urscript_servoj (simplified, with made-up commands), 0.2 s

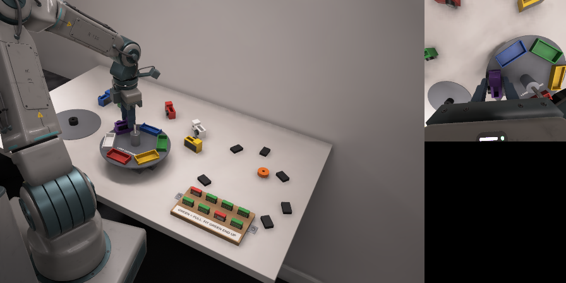R joints -54 37 -61 114 41 54 15, 505 60 99, 0 0 -100, -69 -73 0, 35. Torso joints 486. Camera -363 -355 759, 78 14 -61, 23 -97 8
servoj([-0.9457, 0.6509, -1.0651, 1.9915, 0.7204, 0.9370, 0.2632])
rq_move(174)
set_torso([0.486])

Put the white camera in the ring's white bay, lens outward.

servoj([-0.9489, 0.6333, -1.1120, 1.9435, 0.6830, 1.0043, 0.2757])
